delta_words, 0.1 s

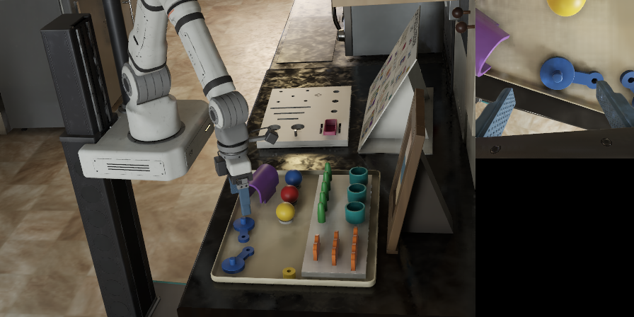R -93 862 1387, 0 100 1, 25 1 -97, 89. Base. Camera 939, -5 48 88, 99 11 0

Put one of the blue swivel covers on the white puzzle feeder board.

R down 21 near 2 tipaway 0
